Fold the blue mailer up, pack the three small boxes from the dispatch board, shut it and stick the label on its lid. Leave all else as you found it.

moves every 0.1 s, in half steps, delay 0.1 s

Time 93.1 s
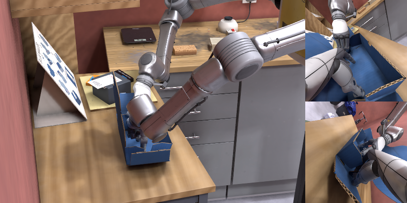C529 R474725617447583482518491402000t518543622i520556624m507548567r489546560e520646722 L484727583499600500523501403063t510503634i516396636m507452572r489455564e550625533

Rt502520490
Rt502520490 L498502499500500500500
Rt502520491
Rt502520491 Lt500495500
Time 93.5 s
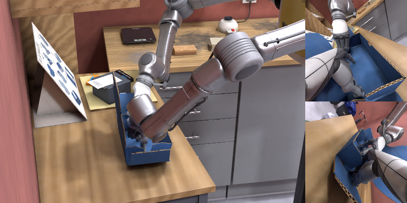C529 R473725616448583482518491402000t518543622i520556624m507549567r489546560e520646722 L484727583499600501523501403058t510500634i516399636m507452572r489455564e550624533

Rt502520491 Lt500496500
Rt502520491 Lt500497500i500502500
Rt502520491 L503498499500500500500t500497500
Rt502520491 Lt500498500i500502500
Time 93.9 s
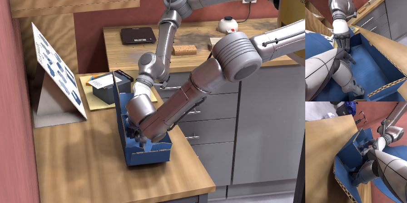C529 R473725616448583482518491402000t518543622i520556624m507549567r489546560e520646723 L484727584499600501523501403056t511498634i516400636m507452572r489455564e550624532

Rt502520491 Lt499499500
Rt502520491 Lt499500500
Rt502520491 Lt499499500
R504506500500500500500t502520491 Lt499501500i500498500m500500502r500501501
R505508498t502520491 Lt499505500i500495500m500500505r500501504
R505508498t502520491 L507498499496500498500t499508499i500492499m500500507r500501506
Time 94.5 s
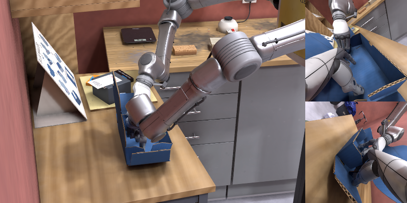C529 R473725616447583482518491402000t518543622i520556624m507549567r489546560e521646723 L483727583499600501523501403056t511498634i516400636m507453573r489455564e550624532

Rt502520491 L513494498495500497500t500504499i500496499m500500506r500501506
Rt502520491 L513466498t500504499i500496499
Rt502520491 L512430495t500501500i500499500
Rt502520491 L514406487t500503500i500497499
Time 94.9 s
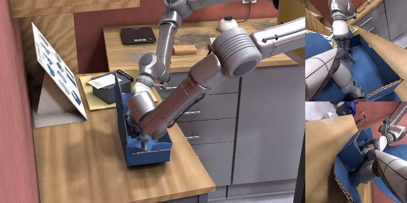C529 R474725616447583482518491402000t518543622i520556624m507549567r489546560e521646723 L485722583500600498523498403066t510505633i516392635m507453580r489457571e551615531

Rt502520491 L519400481t500500501i500501500
Rt502520490 L525410475501498498500t500503500i500497499
Rt502520490 L529424472503492499500i500498500
Rt502520491 L523450478502482501500
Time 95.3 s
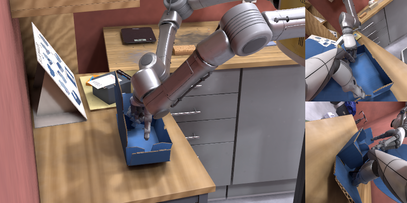C529 R474725616447583482518491402000t518543622i520556624m507549567r489546560e521646723 L489702579500600498525498403069t509507634i516391635m507453580r489457571e556598523

Rt502520491 L516478488503470504500t500499500i500501500
Rt502520491 L510492494503464504500t500501500i500499500
Rt502520490 L510494494503464504500t500501500i500499500
Rt502521490 L510494494504464505500
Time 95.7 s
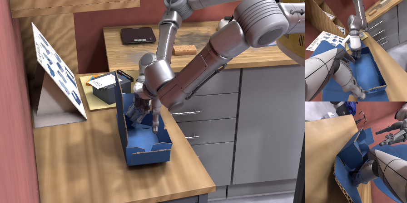C529 R474725616447583482518491402000t518543622i520556624m507549567r489546560e521646723 L492697576498600500546501411071t509509633i516389635m507453580r489457571e562593516

Rt502521491 L512494495504462505500t500499500
Rt502520491 L512494495503462506500t500501500
Rt502520490 L512496495502464505500t500501500
Rt502520490 L513496493502464505500
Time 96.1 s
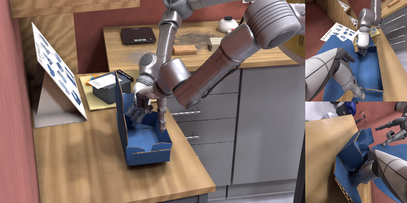C529 R474725616447583483518491402000t518543622i520556624m507549567r489546560e521646723 L494696575494600501569505428071t509509633i516390635m507453580r489457571e567593510

Rt502521490 L512496495502464505500
Rt502521491 L512496495503464506500i500498499
Rt502521491 L514498496504464505500
Rt502520490 L514496496503462504500
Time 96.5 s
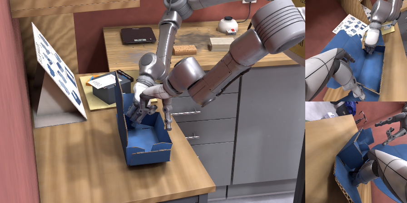C529 R474725616447583483518491402000t518543622i520556624m507549567r489546560e521646723 L496695574490599501587510453071t509509633i516392636m507453580r489457571e570596506

Rt502520490 L512496495502462505500
Rt502521490 L512498495502464505500
Rt502521491 L514498496502464505500e494512503
Rt502521491 L513496498502464505500e487508511
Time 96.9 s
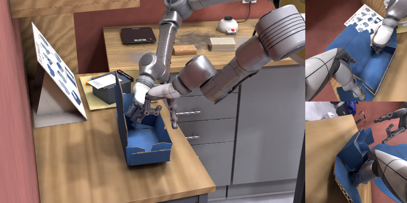C529 R474725616447583483518491402000t518543622i520556624m507549567r489546560e521646723 L499694572486599500597514479070t509509633i516393636m507453580r489457571e571599505

Rt502521490 L513498498502464505500
Rt502520490 L512498495503462504500
Rt502520490 L512498495503462504500
Rt502520490 L511496497502464505500t500501500
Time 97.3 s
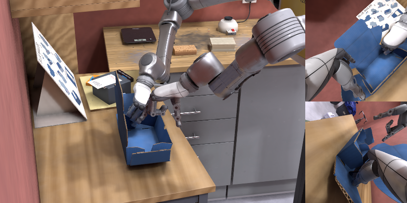C529 R474725616447583483518491402000t518543622i520556624m507549567r489546560e521646723 L501693571483599498598517508070t509509633i516393636m507453580r489457571e569601507

Rt502521491 L513496498500464504500e478512524
Rt502521491 L510498499501476503500e482504520
Rt502521490 L504500500499490502500i500495498
Rt502520490
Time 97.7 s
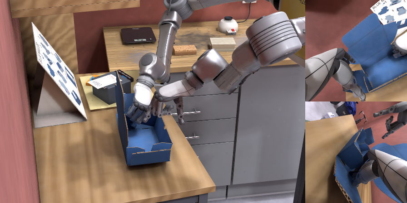C529 R474725616447583483518491402000t518543622i520556624m507549567r489546560e521646723 L502693571481598496595519525071t509510633i516393636m507453580r489457571e566603509

Rt502520490
Rt502520490
Rt502521490
Rt502521490 L502498501
Rt502520490 L504496500
Rt502520490 L504496500
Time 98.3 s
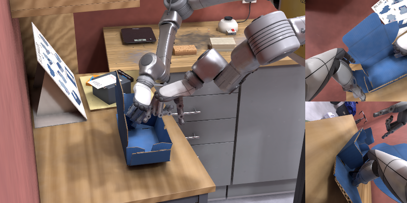C529 R474725616447583483518491402000t518543622i520556624m507549567r489546560e521646723 L502693571481598495595520525071t509510633i516393636m507453580r489457571e566603510

Rt502520490
Rt502520490
Rt502521490
Rt502521490 Li500494498
Rt502520490 Lt499504499i501488496m499498507r500500502
Rt502520490 Lt498514494i503481492m498485526r499496519
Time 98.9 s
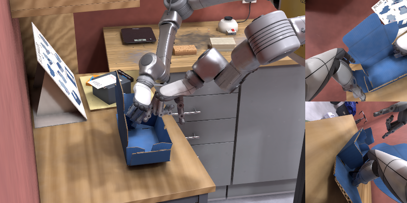C529 R474725616447583483518491402000t518543622i520556624m507549567r489546560e521646723 L503693571481598495595520525078t508513632i517385634m506452585r489457573e566602510

Rt502520490 Lt498523487i506474484m498448540r497467545
Rt502520490 Lt498523484i507476479m500420526r497422541
Rt502520490 Li505484484m502429505r499410514
Rt502520490 Lt499507494i503492491m502460493r502442494
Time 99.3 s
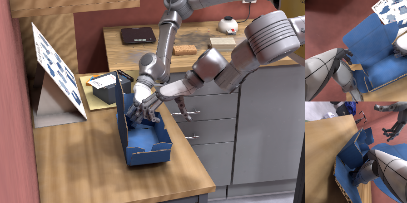C529 R474725616447583483518491402000t518543622i520556624m507549567r489546560e521646723 L502693571481598495595520525104t506538616i524359613m506369618r486372617e566602510

Rt502520490 Lm501482492r503479492
Rt502520490 Lt500501499r502490494
Rt502520490 L500500500t500500499i500503503m500500502r501497499
Rt502520490 L497506501t500498501i500502501m500501501
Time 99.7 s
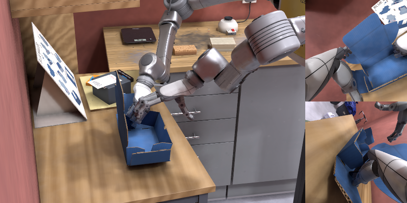C529 R474725616447583483518491402000t518543622i520556624m507549567r489546560e521646723 L502693571481598495595520525104t506539615i525359614m506360615r489360611e566602510

Rt502520490 L492512502500498500500t499491506i500505503m500503502r500505505
Rt502520490 L489514503500496500500t500499501i500503503m500502502r500502502
Rt502520490 L489516503500496500500t500497502i500505506m500504505r500504504
Rt502520490 L489514503500496500500t500497504i500503503m500504504r500505504
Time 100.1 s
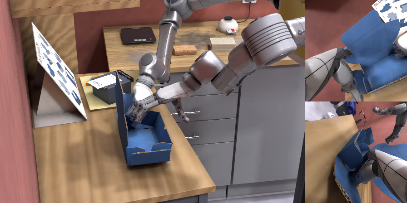C529 R474725616447583483518491402000t518543622i520556624m507549567r489546560e521646723 L500696572482598494594519527104t506535618i525363617m506362617r489363614e564605511

Rt502520490 L490514501t500495506i500505504m500506505r500505504
Rt502520490 L490514501500498500500t501493506i500505504m500505504r500504504
Rt502520490 L492516502500496500500t501494503i500506505m500506505r500504504
Rt502520490 L490514501i500507506m500505504r500504504
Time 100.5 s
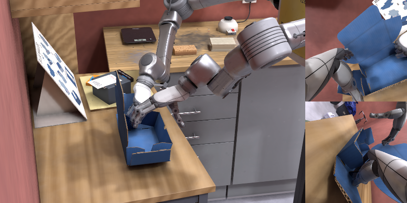C529 R474725616447583483518491402000t518543622i520556624m507549567r489546560e521646723 L497700572482598494593519530104t507527625i525371623m506370624r489370621e562608513

Rt502520490 L490516501500498500500t501495501m500506504r499506504e490510510
Rt502520490 L492524502502498501500t501493503i500505504m500505504r499506504e489514512
Rt501520490 L493532501t501494502i500505504m500504504r500506504
Rt501520491 L496544500499498502500t500499500i500505503m500504504
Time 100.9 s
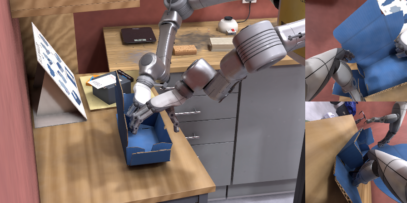C529 R474725616447583482518491402000t518543622i520556624m507549567r489546560e521646723 L495706572482598494593519531104t508519628i525377629m506376629r489377626e560612516

Rt501520490 L498548499t500501499i500502501m500501500
Rt501520490 L499540497t499492502i500506502m500503500
Rt501520490 L500528500t500501499i500501500m500501500
Rt501520490 L502518501t500501500m500499500e497514505
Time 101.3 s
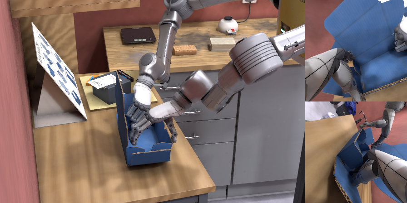C529 R474725616447583483518491402000t518543622i520556624m507549567r489546560e521646723 L494714572482598494593519532104t508517629i525382631m506379630r489379627e559620517

Rt501520490 L500510500t500502500m500500501e497506505
Rt501520490 L501508498i500499500e499506502
Rt501520490 L503508499t500499500i500499500e499510502
Rt501520491 L503510499e499508502
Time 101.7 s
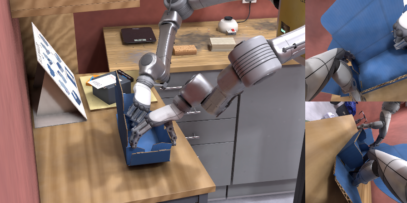C529 R474725616447583482518491402000t518543622i520556624m507549567r489546560e521647723 L494716572481598493593520532104t508518628i525379630m506378630r489379627e559621517

Rt501520490 L501512498
Rt501520490 L503516499
Rt501520490 L503518499m501502501
Rt501520490 L502520496m501503502
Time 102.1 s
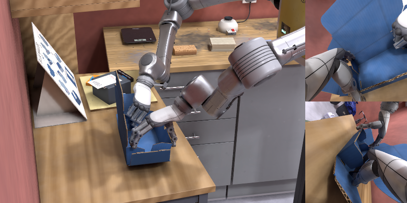C529 R474725616447583482518491402000t518543622i520556624m507549567r489546560e521646723 L494717573479597493592522532104t508518628i525379630m506376629r489379627e559623518

Rt501520490 L499522497504498493500m501504503
Rt501520490 L494520506504484493500m501505504
Rt501520490 L491520513505470491500t500499500i500501500m501502501e477518538
Rt501520490 L487518516505466491500t500494502i500503501r500504503e472514548
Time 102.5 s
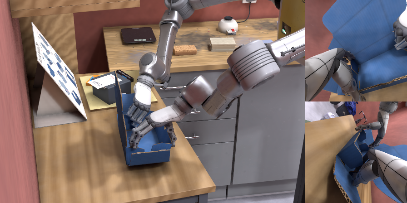C529 R474725616447583482518491402000t518543622i520556624m507549567r489546560e521646722 L493717574478597490588524542104t508518628i525380630m506373628r489379627e556626522

Rt501520490 L485516515503466490500t500493502i500504501
Rt501520491 L485514515503464490500t500494502r500503502
R501506498500500500500t501520491 L487514511505468491500t499497501
Rt501520490 L494514506507480492500t499498501m500505503r500503500
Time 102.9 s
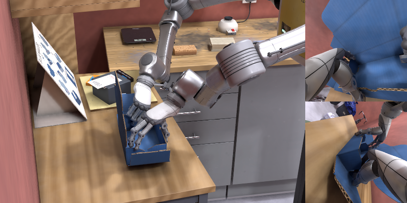C529 R474725616447583482518491402000t518543622i520556624m507549567r489546560e521647723 L490718578482597485574523563104t508514630i525384631m507372626r488380629e551629532

Rt501520490i504480486 Lt499498501
Rt501520490 Lt499497501r500503501
Rt501520490 Lt499497500r501501500
Rt501520491 Lt499497500
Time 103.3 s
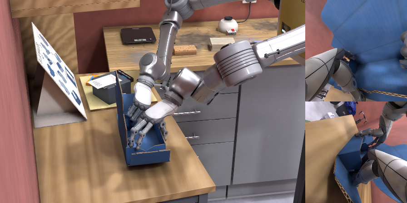C529 R474725616447583482518491402000t518543622i520556624m507549567r489546560e521647723 L490718578482597485573523565104t508514629i525384631m508372626r488381628e551630533

R501504498t501513495i503487493 Lt499497501
R501502498t500502499i500498499 Lt499497501
R501500498t500499500i501500500 Lt499495501i500501501m499507503
R502498496i500501500 Lt499495501r501501500
R502496496i500499500 L500512496t499495501
R501494498i500500499 Lt499495501
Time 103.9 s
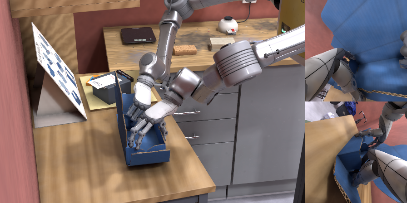C529 R474725616447583482518491402000t518541622i519558624m507548567r489546560e521646723 L490718578483597485573523565104t508514630i525384632m508371625r488381628e551630533

R501492498t500498499i500502499 Lt499494502r501501500
R501492498t499494500i499507499m500500502r500499502 Lt499494502
R502488496t500497500i500504500m500499503r500499503 Lt499494502r500501500
R505480498t499496500i499505500m500499506r500498505 Lt499495501
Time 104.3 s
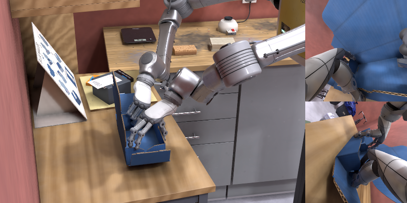C529 R474723616447583482518491402002t517537622i519563624m507548569r489545562e520645723 L490718578483597485573523565104t508513630i525384632m508370625r488380627e551630533

R507470499t499497500m500499507r500499506 Lt499495501r501500500
R507466499t499494500i499506500m500500507r500499506 Lt499495501r501500500
R507466499t500497500i500503500m499500505r500499505 Lt499495501
R506468501t499495500i499505500 Lt499495501
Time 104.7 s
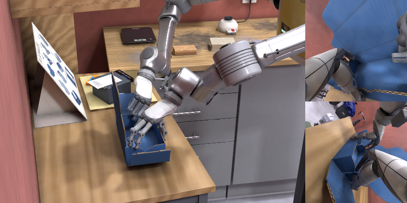C529 R475717617447583482518491402008t517533622i518568624m507547577r489544568e519639725 L490718578483597485573523565104t509513630i525384632m508370625r488380627e551630533

R506466501499498497500i499503500m500500502r500500502 Lt499495501
R507466504499498490500t499494500i499505500m500500502 Lt499494501i500501500
R505464507499496481500t499495500i499505500 Lt499493501i500502500
R504462509499494472500t500497500 Lt499492502i500502501m499510504
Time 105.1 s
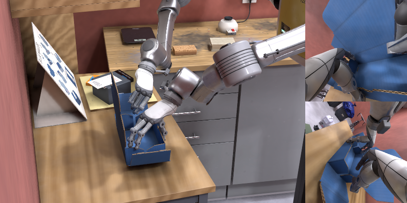C529 R477710618452585481519489402016t516527622i517573624m507547580r489544571e518629726 L490718578483597485573523565104t509512630i525385632m508370625r488379627e551630533

R502460513500494466500i500502500 Lt499491502i500502501
R501460514499494463500 Lt499490503i500502501
R499460515499494463500 Lt499489502i500502500m499511504r500502501
R498460517499494463500 Lt499488502i500502500
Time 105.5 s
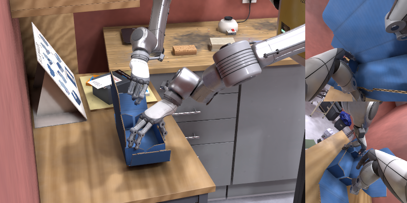C529 R478701621478595478520482404020t516525622i517576624m507547580r489544571e514608720 L490718578483597485573523565104t509509631i525388633m508369625r488380627e551630533

R499462515499494463500 Lt499488503i500505502m499515507
R499464515498494465500 Lt499493503i500501502m499514507
R500470513500496470500e495472468 Lt499497502i500498501m499513507r501500500
R500484504e495492479 Lt499499500i500496499m499512505
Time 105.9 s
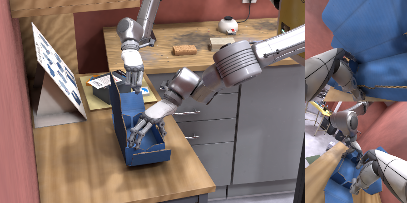C529 R479693625502597475518476405020t516525622i517576624m507547580r489544571e513597713 L490718578483597485572523565104t509509632i525389635m507370627r488381628e551630533

Lt499500500i500497499m499511505
Lt499501500i500497499
hold
Lt500501499
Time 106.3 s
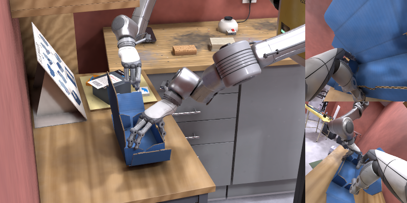C529 R479693625504597476518476405020t516525622i517576624m507547580r489544571e513596712 L489718578482597485572523565104t509512632i525386634m508369627r488379627e551630533

Li500499499m499512504
R504498497 Lt500501499
R505498498
Li500499500
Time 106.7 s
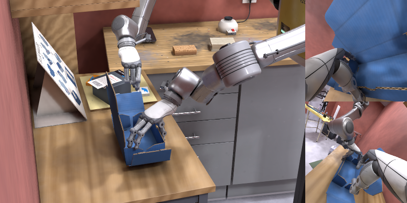C529 R479693625504597476518476405020t516525622i517576624m507547580r489544571e513596712 L489718578482597485572523565104t509513631i525385633m508369627r488379627e551630533

hold
hold
Ri500501501 Lm498511505
Rt499496505i500507506m500500508r500499503 Lt500500501
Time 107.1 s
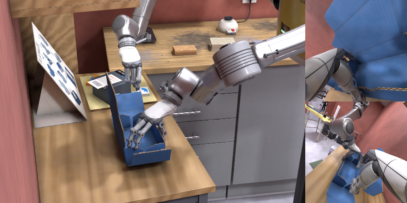C529 R479693625504597476518476405020t516525622i517577625m507547581r489544571e513596712 L489718578482597485572523565104t508513630i525384633m508368627r488379627e551630533

Rt496484511i502520511m499506528r500496520
Rt494472511i504527510m499533548r498520549 Lr500501500
Rt495472505i505524504m501556543r497557554
Ri503513500m501550523r499570534 Lr500501500
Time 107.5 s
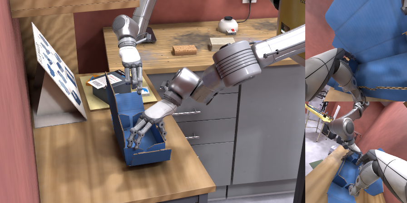C529 R479693625504597476518476405077t510499635i521606636m506578630r487564623e513596712 L490718578483597485573523565104t508515631i525384633m508368627r488378627e551630533

Ri504506499m500529505r502541510 Lr501500500
Rt499496499m500516500r502517499
Rm500509500r501507499
Lt500496501i500501501m499513505r500501500
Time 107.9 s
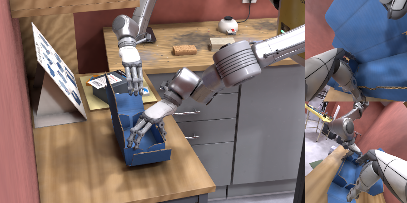C529 R479693625504597476518476405104t509490633i525610636m506612635r489611632e513596712 L490718578483597485573523565104t508515631i525384633m508368627r488378626e551630533

L505516496507500495500t500492502i500504501m499514505
L506518497511502497500t500492502
L509522496514502499500t500494501
L507524495514500499500t499495501
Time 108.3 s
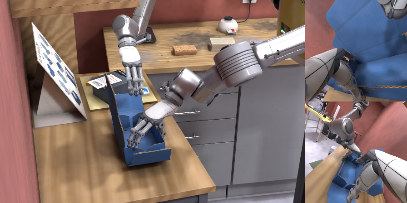C529 R479693625504597476518476405104t509490633i525610636m506612636r489613632e513596712 L490718578479597488572524565104t509509632i525388634m508366626r488377626e552631532

L507524495511500497500t499496501m499516506
R499500497 L505522496t499497501r501501500
Lt499498500
L504520497510500490500t499500500i500499500m498516506
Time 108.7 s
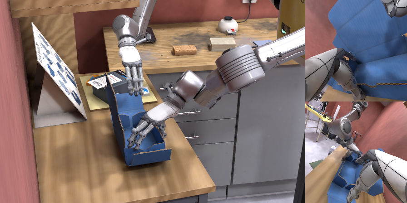C529 R479693625504597476518476405104t509490633i525610636m506612636r489613632e513596712 L490719578477597488572525565104t509509632i525388634m509366625r488377625e552632531

Lt499501500i500498500r501500500
Lt499502500
Li500499500m498516507
L505518498509496491500e499500502
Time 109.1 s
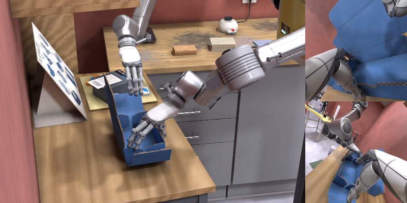C529 R479693625504597476518476405104t509490633i525610636m506612636r489613632e513596712 L490719578477597488572525565104t509512632i525386634m509364625r488375625e552632531

L506518501509492491500t500501500i500499500e501506503
L508518502510490490500i500499499r500501500e500510504
L508518502510490490500
hold
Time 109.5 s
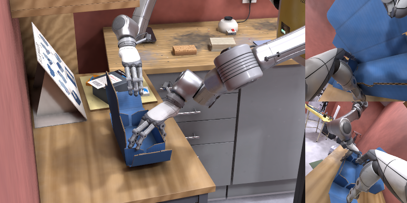C529 R479693625504597476518476405104t509490633i525610636m506612636r489613632e513596712 L490719579478597488568524569104t508513632i525385633m509363625r488375624e551632533

Lr501500500
hold
Lt500500499
L505516498
L504516500t500497501i500502501m497518507r501501500
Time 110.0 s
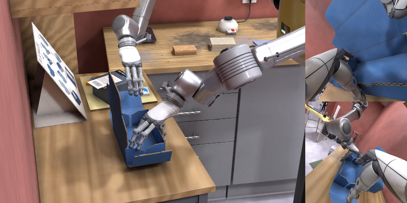C529 R479693625504597476518476405104t509490633i525610636m506612636r489613632e513596712 L490719579478597488568524570104t508513631i525385633m509363625r488375624e551632534

L504516502t500493502i500503501m497519507
L504516505t500493502
L503516504t499495501
Lt499498500
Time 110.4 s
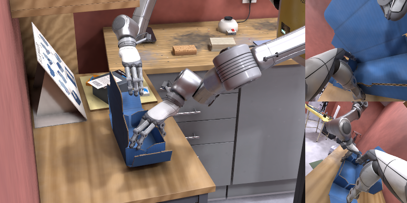C529 R479693625504597476518476405104t509490633i525610636m506612636r489613632e513596712 L490719580478597488568524570104t509507633i525388634m508363625r488375624e551633535

Lt499499500
Lt499499500
Lt499500500
R502500501t500503501i500501500m500498500r500498500 Lt499503499i500499500
R500504513498504499500t500505502m500499500 L505516498t499504499i500498500m499517507r500499500
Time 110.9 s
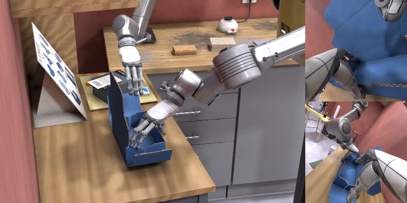C529 R479693626504597476518476405103t509491633i525610636m506612635r489612632e513596712 L490719580478597487567524570104t509508632i525387634m507364625r489375624e551633535

R497506526496510500500t500512503i500497501m500498500r500496500 Lt499504499
R497508530494512499500t500502500i500499500m500498500r500499500
R497506530493512501500t500501499i500497500m500495500r500496500 Li500499500r500501500
R500508530495512502500i500500499r500496500 Lt500501500
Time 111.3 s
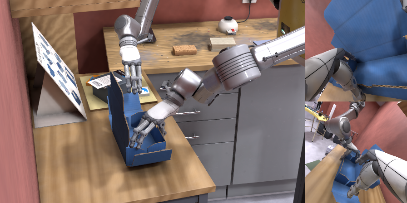C529 R478694632502596472510472405094t510497635i525605637m506609635r489609632e516600721 L490719581478597488568524570104t509512632i525385634m507363625r488375624e551633535

R498508529495512502500t500502499i500500498m500495500
R496508528494512499500t501503500i500499498m500495500r500496500 Lt500501500r500499500
R495508529494512499500t500508501i500502499m500498500
R496508528493512501500t501522501i500494502m500493500r500496500 Lt500493502i500504501m499519507r501500500
